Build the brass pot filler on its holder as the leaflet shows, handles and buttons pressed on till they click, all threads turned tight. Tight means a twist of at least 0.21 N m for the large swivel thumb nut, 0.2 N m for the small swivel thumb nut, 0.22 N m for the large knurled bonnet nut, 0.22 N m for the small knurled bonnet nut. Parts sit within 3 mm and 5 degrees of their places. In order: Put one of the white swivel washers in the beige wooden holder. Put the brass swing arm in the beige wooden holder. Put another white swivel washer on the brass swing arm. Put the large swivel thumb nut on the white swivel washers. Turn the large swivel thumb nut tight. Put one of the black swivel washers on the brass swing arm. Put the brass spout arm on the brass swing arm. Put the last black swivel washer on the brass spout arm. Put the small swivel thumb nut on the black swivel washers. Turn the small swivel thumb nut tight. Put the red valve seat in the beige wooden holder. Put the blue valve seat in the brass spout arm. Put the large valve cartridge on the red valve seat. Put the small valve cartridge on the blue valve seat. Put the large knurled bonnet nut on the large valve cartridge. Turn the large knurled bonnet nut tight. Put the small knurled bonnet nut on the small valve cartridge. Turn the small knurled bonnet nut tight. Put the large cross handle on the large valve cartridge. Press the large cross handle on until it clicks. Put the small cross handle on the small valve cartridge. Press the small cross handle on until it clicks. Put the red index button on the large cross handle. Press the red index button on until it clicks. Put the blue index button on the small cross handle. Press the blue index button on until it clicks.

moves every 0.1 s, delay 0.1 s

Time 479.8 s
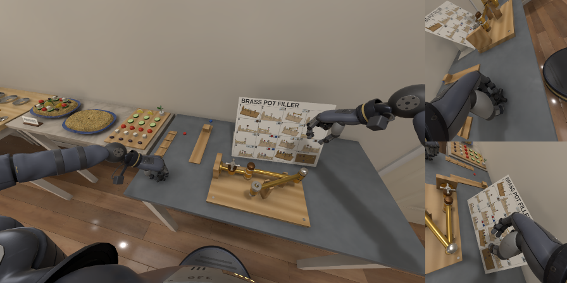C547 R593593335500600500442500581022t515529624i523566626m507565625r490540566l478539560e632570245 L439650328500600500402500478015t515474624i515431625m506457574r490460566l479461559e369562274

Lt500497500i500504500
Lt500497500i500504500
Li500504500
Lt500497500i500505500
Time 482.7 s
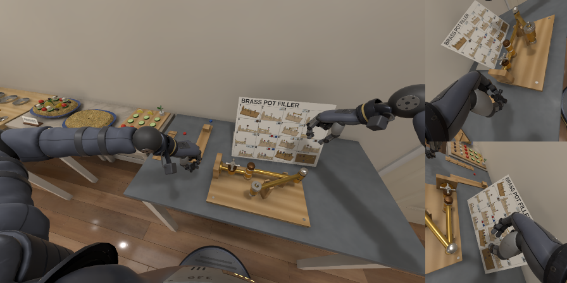C547 R593593335500600500442500581022t515529624i523566626m507565625r490540566l478539560e633570245 L485617322500600500418500443006t515468624i515439625m507455563r490458556l478458551e388559302

L550481488500487500500
L550483486500487500500
L550485485500487499500e567495532
Re500500500 L550488482500487499500e570493526
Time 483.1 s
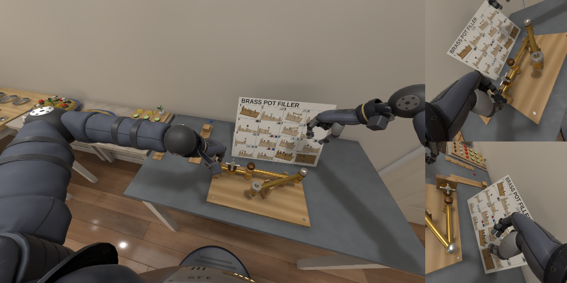C547 R593594335500600500442500581022t515529624i523566626m507565625r490540566l478539560e632569245 L507609317500600500431500428006t515468624i515439625m507455563r490458556l478458551e414559318

L549491479500488500500
L548495477500489500500
L543498478500491500500
L534502479500493500500
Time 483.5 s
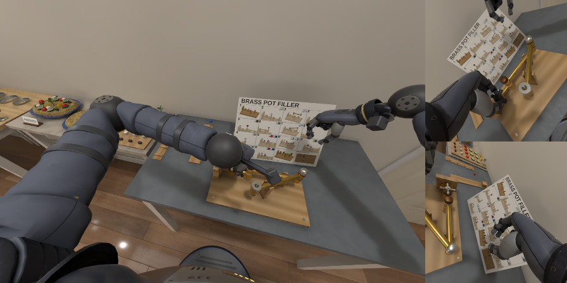C547 R593594335500600500442500581022t515529624i523566626m507565625r490540566l478539560e632570245 L528606308500600500445500417006t515468624i515439625m507455563r490458556l478458551e444558323

L523504484500495500500e537501498
L514506490500497500500
L506504495t501488496i502513496r500499499
L501502499t500493498i501508498
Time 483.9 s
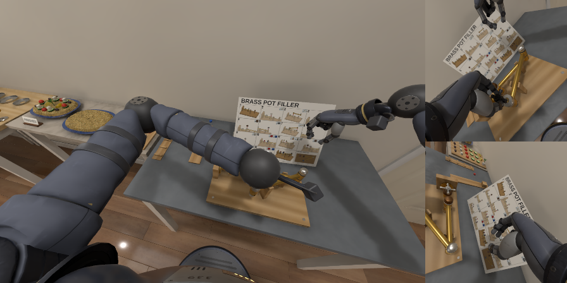C547 R593594335500600500442500581022t515529624i523566626m507565625r490540566l478539560e632570245 L537608302500600500450500413006t515468624i515439625m507455563r490458556l478458551e456559323

hold
Lt501492498
hold
hold
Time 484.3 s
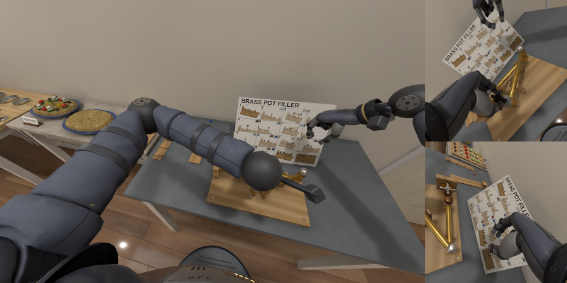C547 R593593335500600500442500581022t515529624i523566626m507565625r490540566l478539560e632570245 L537608302500600500450500413007t515469624i515438626m507455563r490457556l478458551e456559323

hold
L500502499
L501504498
L501506498
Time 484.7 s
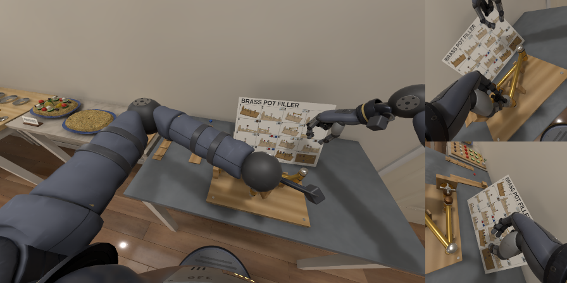C547 R593593335500600500442500581022t515529624i523566626m507565625r490540566l478539560e632570245 L538609301500600500450500413007t515469624i515438626m507455563r490457556l478458551e456560322

L500508499
L499508500
L500507501t500494498i501506498
L500504500t500498499i500502499
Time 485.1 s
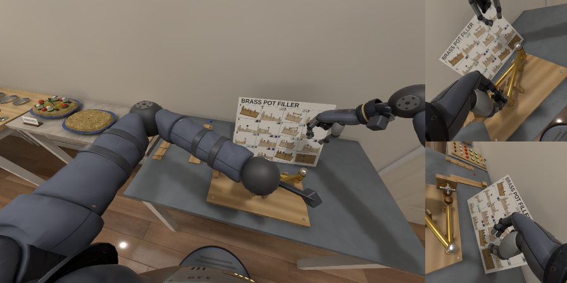C547 R593594335500600500442500581022t515529624i523566626m507565625r490540566l478539560e632570245 L538612301500600500450500413007t515469624i515438626m507455563r490457556l478458551e456562322

Lt500501500i500499500
Lt500502500i500498500
Lt500503500i500497500
Lt500504500i499496500
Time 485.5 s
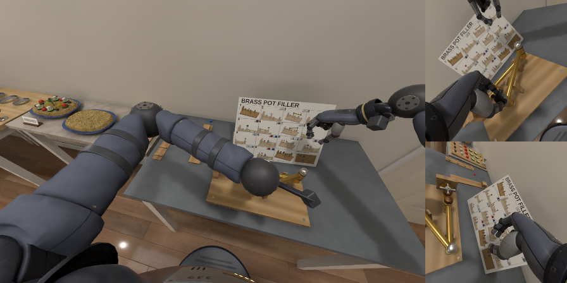C547 R593594335500600500442500581022t515529624i523566626m507565625r490540566l478539560e632570245 L538613301500600500450500413011t515471624i515436626m507455563r490457556l478458551e456562322

Lt500504500i499494500m500501505r500502504l501502502
Lt500502500i500496500m500501504r500501504l500502505
Lm500501508r500502507l500501504
Lm500500505l500501503
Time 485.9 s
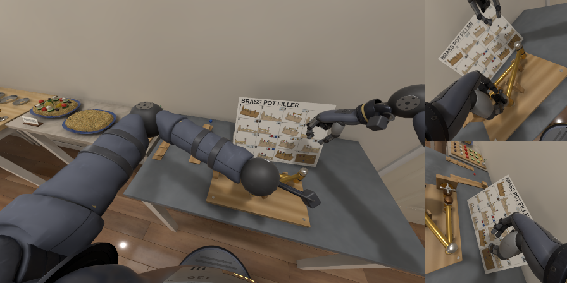C547 R593594335500600500442500581022t515529624i523566626m507565625r490540566l478539560e632570245 L538613301500600500450500413016t515475624i515431626m507456567r490459560l478460555e456562322

Li500501500m500500503r500500504l500500502
Lm500500502r500500502
Lm500500502r500500502l501500502
Lr500500502l501500502
Lm500500502r500500502
L499499500m500500502l500500502
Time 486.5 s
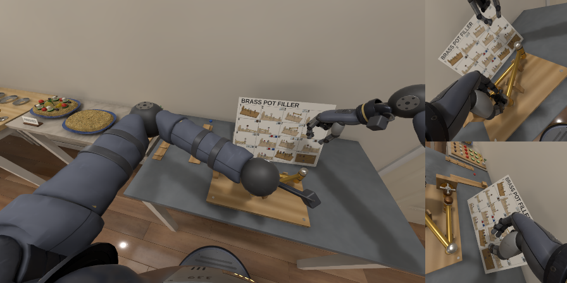C547 R593594335500600500442500581022t515529624i523566626m507565625r490540566l478539560e632570245 L538613301500600500450500413016t515475624i515431626m507457572r490459566l479460558e456562322

L499495500
L499491500
hold
hold
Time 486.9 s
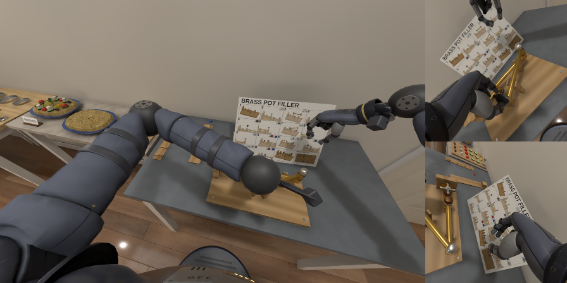C547 R593593335500600500442500581022t515529624i523566626m507565625r490540566l478539560e632570245 L537610301500600500450500413016t515475624i515431626m507457574r490459566l478461560e456561322

hold
Lt500496501i500506500
hold
Lt500496500i500506500
Lt500494500i501506500
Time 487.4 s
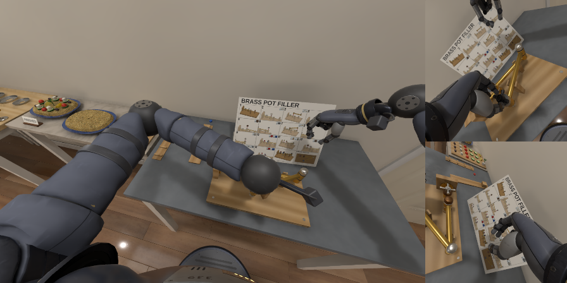C547 R593594335500600500442500581022t515529624i523566626m507565625r490540566l478539560e632570245 L537610301500600500450500413010t515471625i515437626m507457574r490459566l478461560e456561322

Lt500494500i501506500
Lt500495500i500502500
Lt500496498i500506498
L499500499t500492497i501510497m500500499r500500498l501500498
L499502500i502511497m500500497r500500497
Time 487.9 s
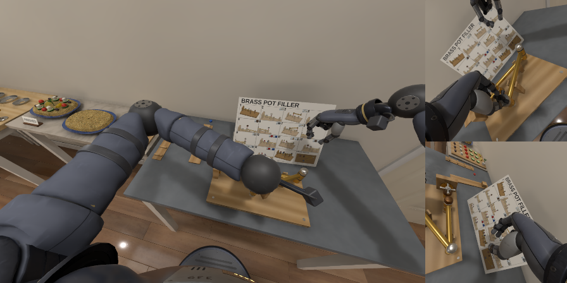C547 R593593335500600500442500581022t515529624i523566626m507565625r490540566l478539560e632570245 L537610301500600500450500413004t515467624i515440626m507457574r490459566l478461560e456561322

L500505500t501493498l500500497
L499509499t501495499m500500497r500500498l500500498
L499512499
L499515499r500500499
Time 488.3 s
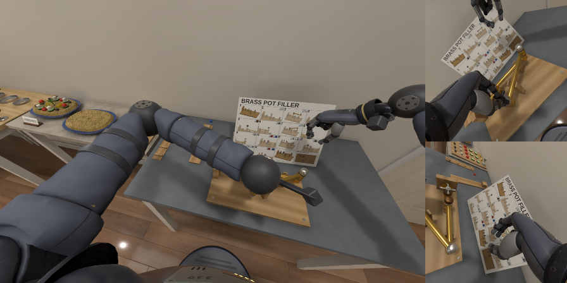C547 R593593335500600500442500581022t515529624i523566626m507565625r490540566l478539560e633570246 L538610302501600501450501413000t515464623i516444625m507456571r490459563l478461557e456562323

L499517499t501494499i501507498
L499518499t501493498i501508497m500500499r500499498l500499499
Lt501492498i502509497m500500498
Lt501491497i502511496r500499498l500499498
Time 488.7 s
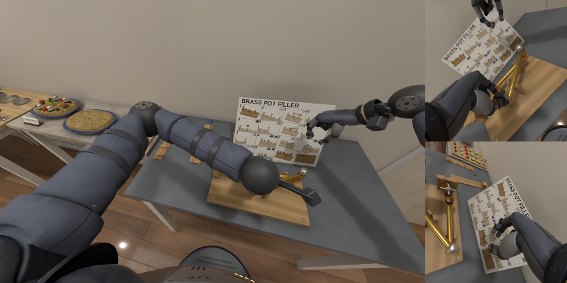C547 R593593335500600500442500581022t515529624i523566626m507565625r490540566l478539560e633570246 L538610302502600502450502413000t515463623i516444625m507456569r490459561l478460556e456562323

hold
Lt501489497i502513496m500500498r500500498
L500515499t501488496i502514495l501500499
L499510499
L499506499t502487496i503514494m500499498r500499499l500500499e500499500
L499502499t501493498i502509497m500499499e501495500
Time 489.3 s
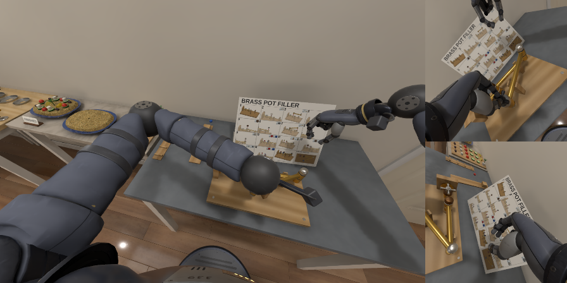C547 R593594335500600500442500581022t515529624i523566626m507565625r490540566l478539560e632570245 L538610302501600501450501413000t515463623i516444625m507456566r490459559l479459554e456561323

L499500499t501497499i501504499m499500500e500499500
Lt499500500i499500500m500501501r500501501e500501500
Lt499502500i499499500l501500501
Lt499503500i499497500
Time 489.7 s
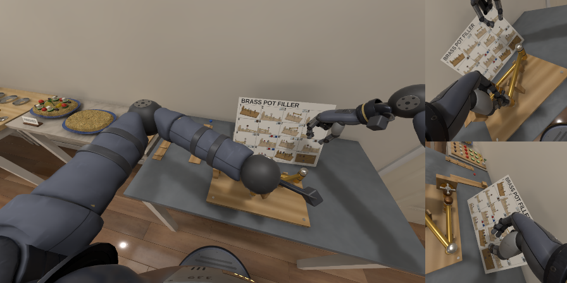C547 R593593335500600500442500581022t515529624i523566626m507565625r490540566l478539560e632570245 L537610301500600500450500413000t515463623i516443625m507456567r490459559l478459553e456560323

Lt500504500i500496500
Lt500508501i499491500m500500502r500500501l500500501
Li499489500r500501503l500500502
Lt500506501i499489500r500501505l500500503
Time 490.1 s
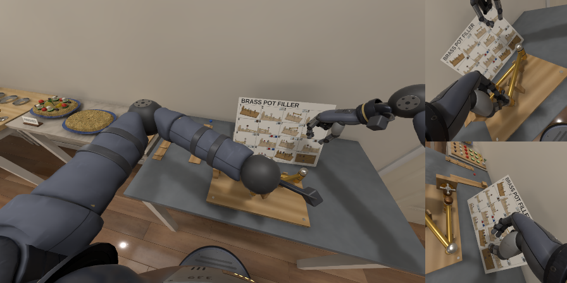C547 R593593335500600500442500581022t515529624i523566626m507565625r490540566l478539560e632570245 L537610301500600500450500413009t515470624i515436625m507456568r490459561l479459555e456561323

Li499496500m499500502l500500502
Li500501500l500500502
Lt500501500i500502500m500500502r500500502
Lm500500502
Lm500500502l500501501
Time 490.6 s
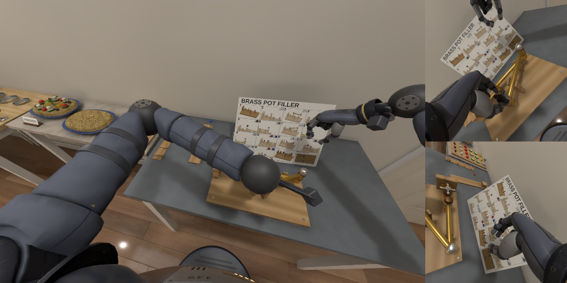C547 R593593335500600500442500581022t515529624i523566626m507565625r490540566l478539560e632570245 L537610301500600500450500413014t515473624i515432625m506457571r490460566l478460558e456561323

Lm500500502l501501502
Lm500500502l500501501
L500495499m500500502
L500487499m500500502
L500487500
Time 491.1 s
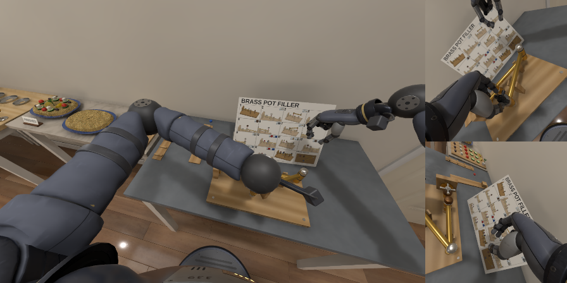C547 R593594335500600500442500581022t515529624i523566626m507565625r490540566l478539560e632570245 L537608301500600500450500413014t515473624i515432625m506457573r490460566l478461559e456559323

L500495500
L500501500
hold
hold
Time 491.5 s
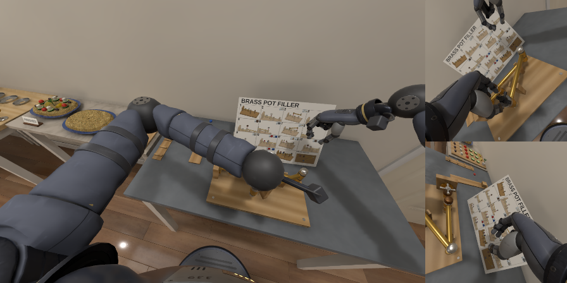C547 R593594335500600500442500581022t515529624i523566626m507565625r490540566l478539560e632570245 L537607301500600500450500413014t515473624i515432625m507457574r490460566l478461559e456559323

hold
Lt500502500i500499501m500499501
Lt500510502i500489502m499499512
Lt500523502i503477502m498487534
Lt500532500i506469499m497459547
Lt501529497i506475497m500440537
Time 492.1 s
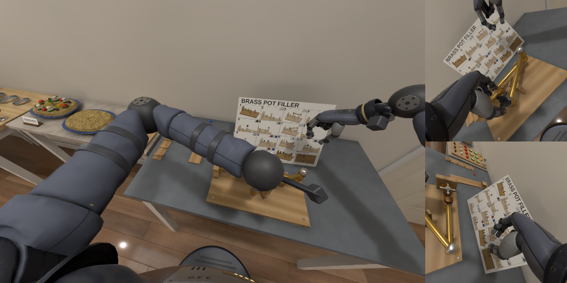C547 R593594335500600500442500581022t515529624i523566626m507565625r490540566l478539560e632570245 L537607301500600500450500413052t515494627i518410627m505445608r490460566l478461559e456559323

Li506484497m502455517
Lt500508498m502474502
Lm501490499
Lm500494500
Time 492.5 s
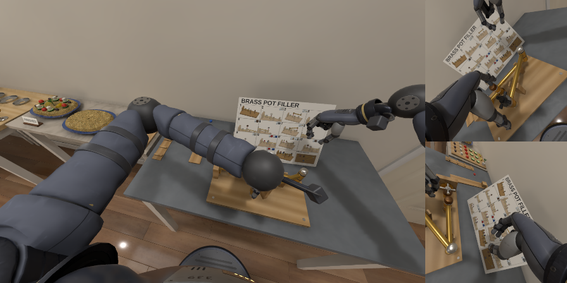C547 R593594335500600500442500581022t515529624i523566626m507565625r490540566l478539560e632570245 L537607301500600500450500413096t515512623i523394624m506396625r490460566l478461559e456559323

L495501504t500492501i500512501m500511500
L488503512t500489501i500515501
L479505522t500485501i500514500m500512500
L471507531t500487500i500511500m500512500
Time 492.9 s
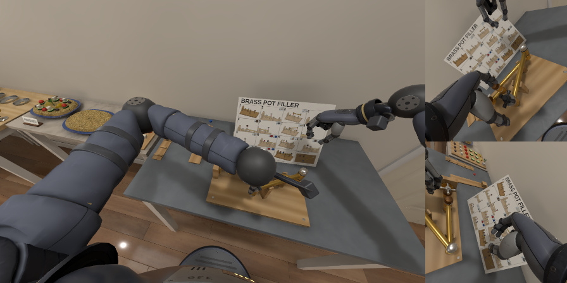C547 R593594335500600500442500581022t515529624i523566626m507565625r490540566l478539560e632570245 L532608307500600500450500413078t515501624i523409625m506407625r490460566l478461559e448560323

L467509536t500487500i500513500m500512500e450500499
L466510539t500487500i500513500m500512500e451501495
L467510540500499500500t500487500i500512500m500512500e454503492
L467511540t500489500i500511500m500512500e457503490
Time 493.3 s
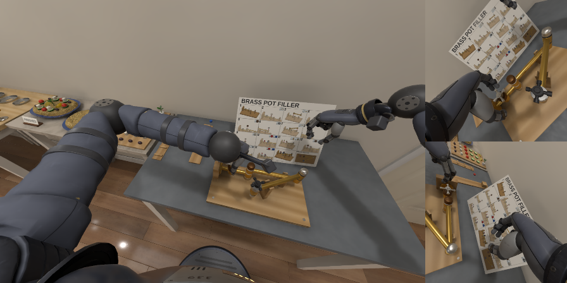C547 R593594335500600500442500581022t515529624i523566626m507565625r490540566l478539560e633570245 L518613323500600500451500413048t515485624i523423625m506421625r490460566l478461559e427561322

L468512540t500491500i500505500m500507500e460502489
L468512540t500498500i500504500m500505500e464501488
L468512541t500497500i500502500m500503500
L468512541500499500500t500499500i500501500m500501500
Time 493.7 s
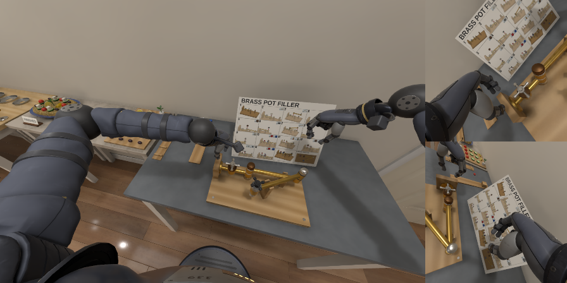C547 R593593335500600500442500581022t515529624i523566626m507565625r490540566l478539560e632570245 L504617341500600500451500413033t515478624i523430625m506430625r490460566l478461559e411561317

L469512540t501489498i500505499m500505499r500500498l501500499
L470513540t500497500i500501500m500501500r499500500l501500500
L469513541501499500500t501490498i500506499m500506499r500500498l501500499
L469513541t499503501i500498501m500498501r500500501l500500501e488500493
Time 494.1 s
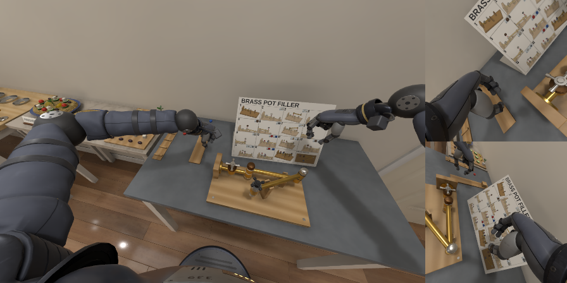C547 R593593335500600500442500581022t515529624i523566626m507565625r490540566l478539560e632570245 L491623359500600500452500412023t516472624i523433625m506433625r490460565l479461559e403563312

L469513540e492500495
L469513540500499500500e494502496
L468514540500498500500i500499500e499504499
L468513541t500501500e501504500
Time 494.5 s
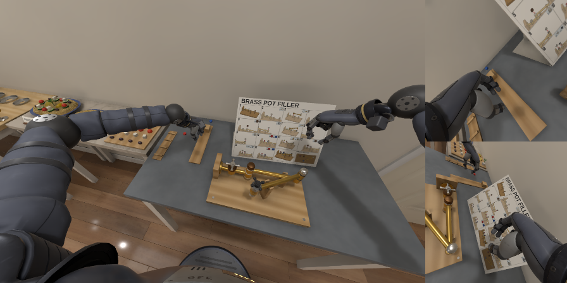C547 R593594335500600500442500581022t515529624i523566626m507565625r490540566l478539560e632570245 L477629377500600499453499412028t515474624i523431626m506431626r490460566l479461559e401564311

L468514540501499500500e504505502
L468515538501499500500e507508503
L471513535e510507505
L474511531501499500500
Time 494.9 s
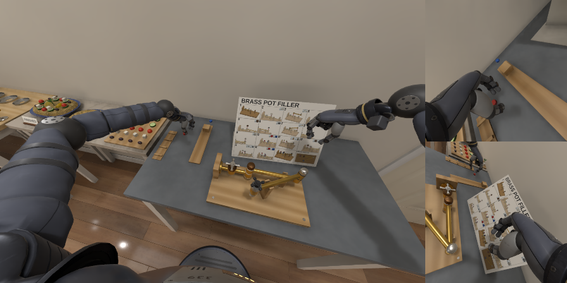C547 R593594335500600500442500581022t515529624i523566626m507565625r490540566l478539560e633570245 L464635394500600500454500411028t515475624i523432626m506431626r490460566l479461559e404567312

L479510524
L486508516500499500500
L492505509
L497503503
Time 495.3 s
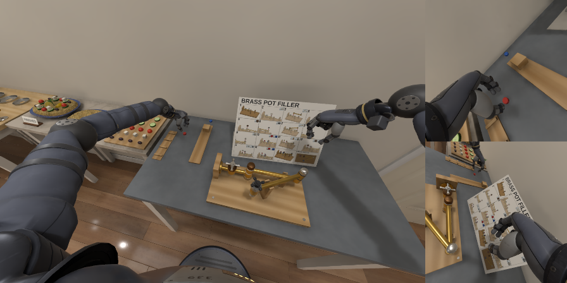C547 R593593335500600500442500581022t515529624i523566626m507565625r490540566l478539560e632570245 L457639402500600499455500411028t515475624i523432626m506431626r490460566l479461559e408569314

L499501501
hold
hold
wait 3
L500508499
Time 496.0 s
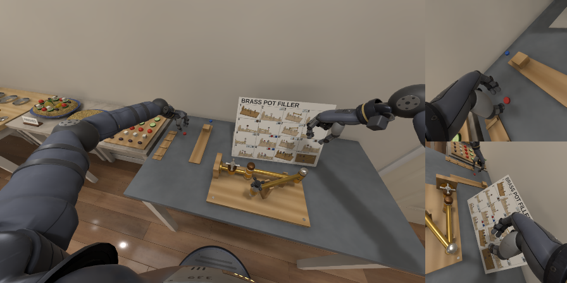C547 R593593335500600500442500581022t515529624i523566626m507565625r490540566l478539560e632570245 L457639402500600500455500411028t515475624i523432626m506431626r490460566l479461559e408570314

L500517499
L500522500
L501522500
L501517500
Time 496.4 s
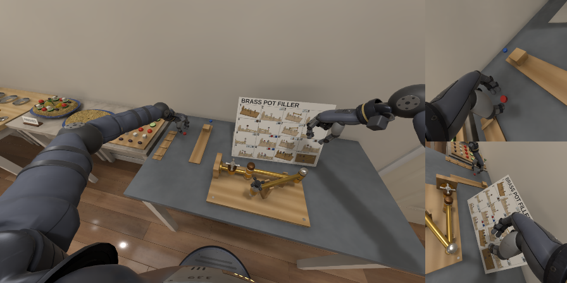C547 R593593335500600500442500581022t515529624i523566626m507565625r490540566l478539560e632570245 L457646402500600500455500411028t515475624i523432626m506431626r490460566l479461559e411574314

L500511500
L500504500
hold
Lt500495500i500505500m500505500
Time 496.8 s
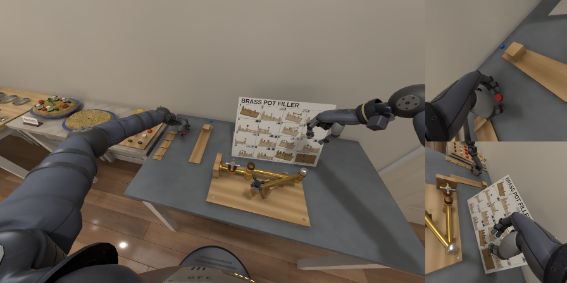C547 R593593335500600500442500581022t515529624i523566626m507565625r490540566l478539560e632570245 L457650402500600500455500411028t515475624i523432626m506431626r490460566l479461559e412576314

Lm500506500
Lt500495500i500506500
Lt500495500i500506500m500506500
Li500506500m500506500
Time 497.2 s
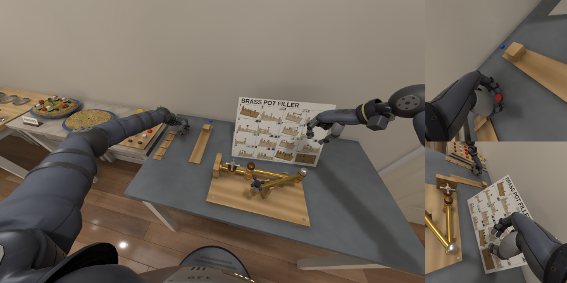C547 R593593335500600500442500581022t515529624i523566626m507565625r490540566l478539560e632570245 L457650402500600500455500410018t515470624i523437626m506437626r490460566l479461559e411576314

Lt500495500i500506500m500506500
Lt500497499i500502499m500502499
Lt501491497i499503498m500503498r500500499l500500499
Lt501485495i499505497m500505496r500500497l500500497
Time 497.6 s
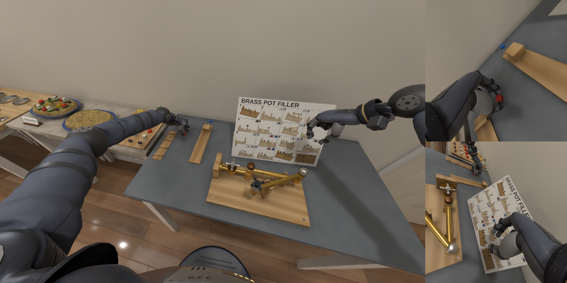C547 R593593335500600500442500581022t515529624i523566626m507565625r490540566l478539560e632570245 L457650402500600500455500410014t515469625i524441626m506440626r490460566l479461559e411576314

Lt501484495i499507498m500506497l501500497
Li499508498m500507497r500500497
L500500500t501486496r500500497l501499498
Lr500500497l500500498
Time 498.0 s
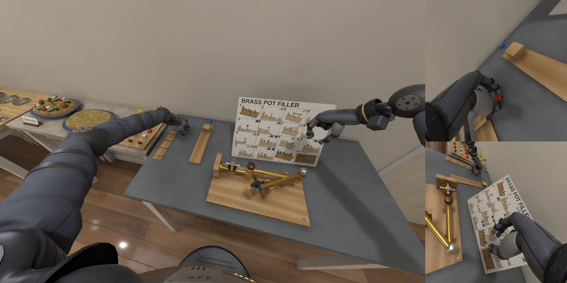C547 R593593335500600500442500581022t515529624i523566626m507565625r490540566l478539560e632570245 L457650402500600500455500410012t515467624i524441626m506440625r490460563l479461556e411576314

Lr500500497l500500498
Lr500500497l500500498
L500499500
L500494500r500499498l500499498
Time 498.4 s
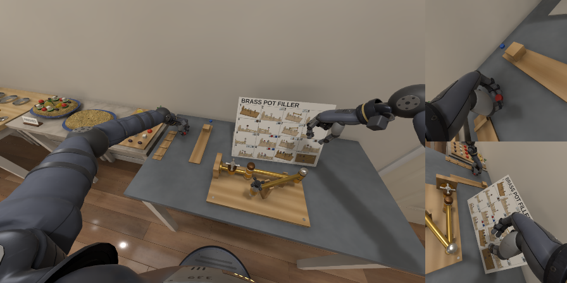C547 R593593335500600500442500581022t515529624i523566626m507565625r490540566l478539560e632570245 L457650402500600500455500410012t515467624i524441626m506440625r491460559l479460554e411576314

L501488499
L505484495500501500500
L512482490500503500500r499499499l500499499
L520479483500505500500e490484499
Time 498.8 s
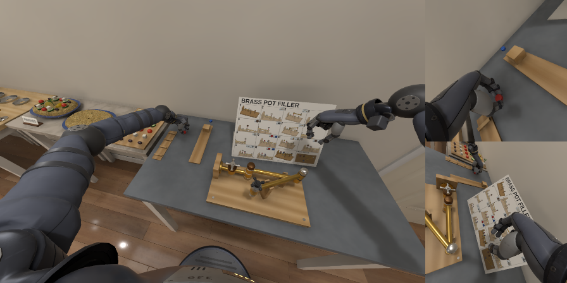C547 R593593335500600500442500581022t515529624i523566626m507565625r490540566l478539560e632570245 L459645401500600500454500411012t515467624i524441626m506440625r491459558l479459552e409573313

L528477476500506500500
L532476472500507500500t502486495r500499499
L534477470500508500500
L534478470499508500500
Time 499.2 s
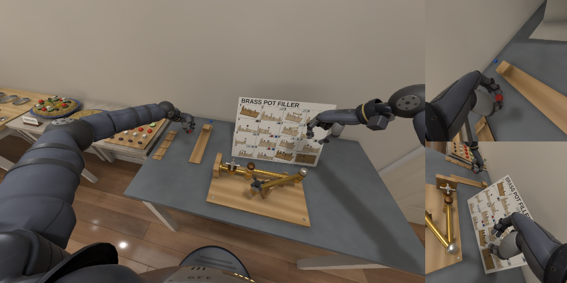C547 R593593335500600500442500581022t515529624i523566626m507565625r490540566l478539560e632570245 L471635390500600501446500416012t515467624i524441626m506440625r490458557l478458552e405566313

L534480469499508500500
L534481468500508500500t502487496i498508497r500499499l500500499e501489502
L534483467500508500500e503488503
L534484466499509500500
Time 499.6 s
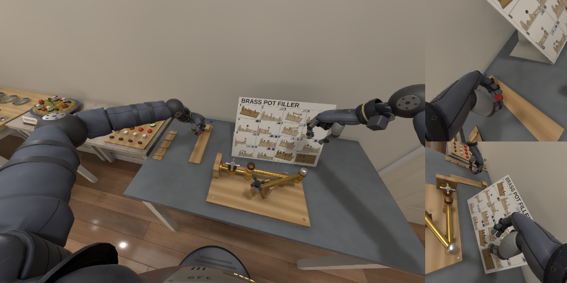C547 R593593335500600500442500581022t515529624i523566626m507565625r490540566l478539560e632570245 L486626376500600501436500423012t516467624i524441626m506440625r490458556l478458551e405562313

L533486465499509500500
L532488464500509499500
L532491463500509499500
L532493462499508500500
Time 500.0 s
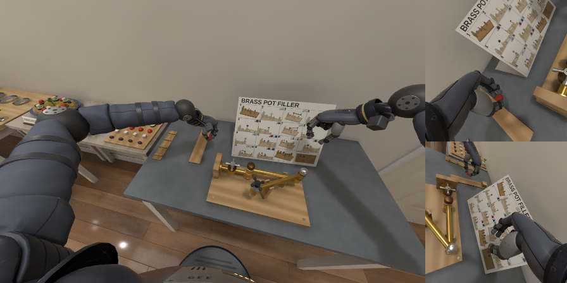C547 R593593335500600500442500581022t515529624i523566626m507565625r490540566l478539560e632570245 L500621361500600501426501432012t516467624i524441625m506440625r490457556l478458551e408560315

L531495461499508500500
L530498460499509500500e516497507
L528501461500508500500
L523504466500507500500
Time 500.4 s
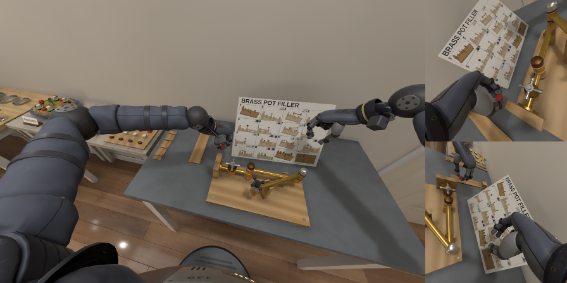C547 R593593335500600500442500581022t515529624i523566626m507565625r490540566l478539560e632570245 L513619343500600500418500442012t516467624i524441625m506440625r490457556l478458551e415560318

L518506471500505500500
L512506479500504500500
L507506487
L504504494
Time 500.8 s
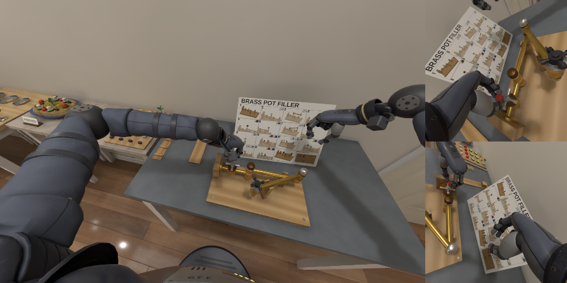C547 R593594335500600500442500581022t515529624i523566626m507565625r490540566l478539560e632570245 L520622332500600500414500448012t516467624i524441625m506440625r490457556l478458551e419563320

L501502498
hold
hold
hold
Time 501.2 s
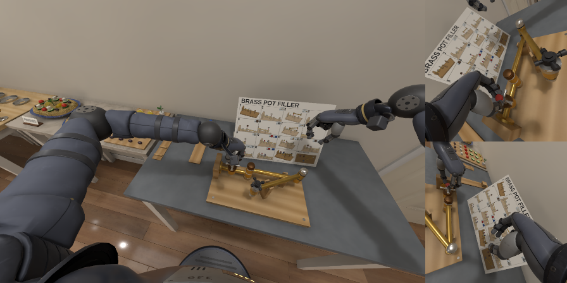C547 R593594335500600500442500581022t515529624i523566626m507565625r490540566l478539560e632570245 L521622331500600500414500448012t516467624i524441625m506440625r490457556l478458551e420563320

L500500500
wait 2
L500502500
L500504500
L500504500
L500504500
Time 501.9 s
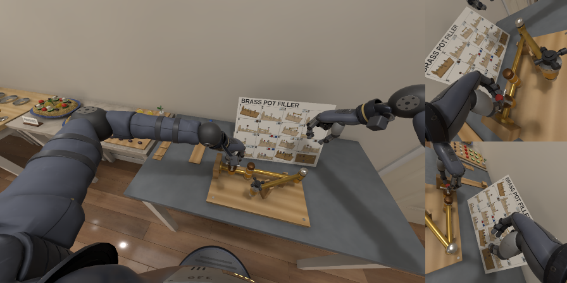C547 R593594335500600500442500581022t515529624i523566626m507565625r490540566l478539560e632570245 L521624331500600500414500448012t516467624i524441625m506440625r490457556l478458551e420564320

L499504500
L499504500t500490497i499506498m500505498
Lt500497499i500502499m500502499
Lt500501500i500499500m500499500
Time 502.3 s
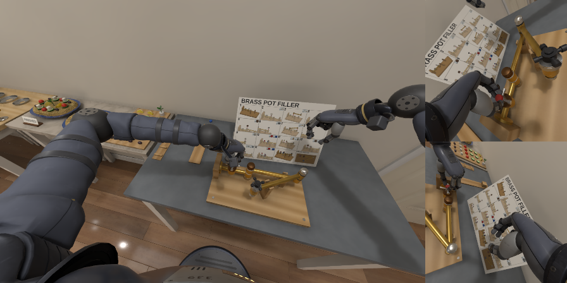C547 R593594335500600500442500581022t515529624i523566626m507565625r490540566l478539560e632570245 L521625331500600500414500448012t515468624i524441625m506440625r490457556l478458551e420565319

Lt500502500i500497500m500498500
Lt500503500i500496500m500497500
Lt500504500i500496500m500496500
Lt501503500
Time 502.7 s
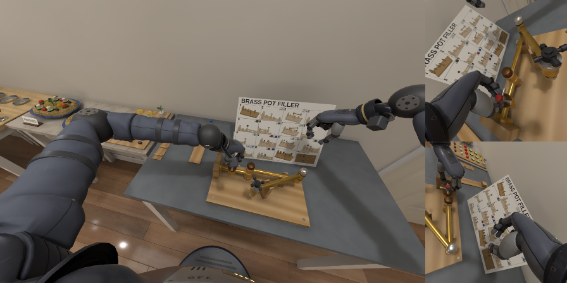C547 R593594335500600500442500581022t515529624i523566626m507565625r490540566l478539560e632570245 L521625331500600500414500448019t515471624i524437625m506437625r490457556l478458551e420565319

Lt500501500i500497500m500497500r500500503l500501503
Lr500501504
Li499498500r500502507l501502506
Ll501501503
